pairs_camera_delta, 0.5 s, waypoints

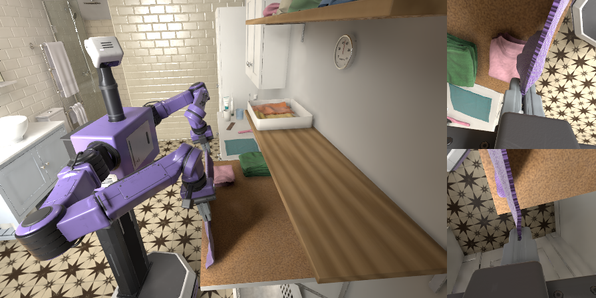R -52 207 714, 21 85 47, 98 -22 -5, 3. L -78 6 1093, 20 72 66, -96 27 -1, 7. Base. Camera 1647, -3 -88 -47

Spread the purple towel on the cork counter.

R: position x=+36 y=+15 z=+11 rotation rx=+0.2 ry=+1.6 rz=-2.9 grip=-2 | L: position x=+36 y=+15 z=+10 rotation rx=-0.1 ry=+3.1 rz=-1.3 grip=-2 | base forward=+0 left=+0 turn_left=+0.0
